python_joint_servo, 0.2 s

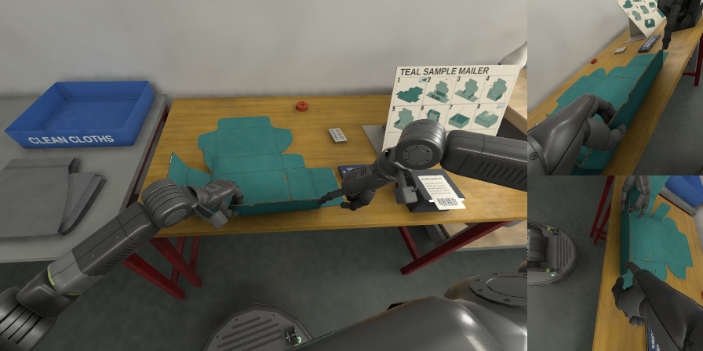R joints 35 92 -44 130 86 -64 -11, 288 -351 92, -24 -28 -93, 61 71 -37, 0, tips 31 82 91, 27 143 97, 5 29 78, -8 24 81, -18 26 77. L joints 46 26 -62 112 41 -62 28, 406 -44 41, -5 -20 -98, -69 71 -11, 0, tips 25 -43 121, 23 -56 121, 6 -47 113, -12 -105 122, -28 -103 103. Torso joints 268. Base. Head -17 48. Camera 94 -25 572, 60 -20 -78, -30 -95 2
right.servo_j([0.602, 1.604, -0.767, 2.263, 1.499, -1.118, -0.196])
right.gripper.move(0.000)
right.move_thumb(0.031, 0.082, 0.091)
right.move_index(0.027, 0.143, 0.097)
right.move_middle(0.005, 0.029, 0.078)
right.move_ring(-0.008, 0.024, 0.081)
right.move_little(-0.018, 0.026, 0.077)
left.servo_j([0.794, 0.454, -1.088, 1.950, 0.716, -1.082, 0.483])
left.gripper.move(0.000)
left.move_thumb(0.025, -0.043, 0.121)
left.move_index(0.023, -0.056, 0.121)
left.move_middle(0.006, -0.047, 0.113)
left.move_ring(-0.012, -0.105, 0.122)
left.move_little(-0.028, -0.103, 0.103)
torso.move(0.268)
base.move(0.000, 0.000, 0.000)
head.move(-0.303, 0.835)

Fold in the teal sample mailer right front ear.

right.servo_j([0.570, 1.529, -0.794, 2.221, 1.415, -1.109, -0.186])
right.move_middle(0.005, 0.031, 0.074)
right.move_ring(-0.009, 0.025, 0.076)
right.move_little(-0.016, 0.027, 0.073)
left.servo_j([0.788, 0.451, -1.094, 1.942, 0.709, -1.083, 0.486])
left.move_thumb(0.024, -0.074, 0.101)
left.move_index(0.021, -0.043, 0.115)
left.move_middle(0.004, -0.037, 0.105)
head.move(-0.301, 0.835)
